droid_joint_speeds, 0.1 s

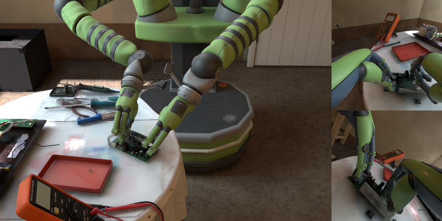R joints 37 82 58 92 -163 65 92, 822 -212 22, 42 -16 -89, 88 -15 44, 0, tips 22 48 91, 15 41 143, 7 34 81. L joints 1 88 44 44 -59 28 29, 842 -127 38, -11 -49 -87, -98 21 1, 27, tips 15 -19 147, 24 -58 145, 7 -65 143. Torso joints 276. Camera 1600 -34 604, -85 -6 -52, -6 100 -2

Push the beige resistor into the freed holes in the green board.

[-0.01, 0.00, 0.00, -0.04, 0.01, -0.03, -0.01, 1.00, 0.000, 0.000, 0.000, 0.000, 0.000, 0.000, 0.000, 0.000, 0.000, 0.00, 0.00, 0.00, 0.00, 0.00, 0.00, 0.00, 0.90, 0.000, 0.000, 0.000, 0.000, 0.000, 0.000, 0.000, 0.000, 0.000, 0.000]
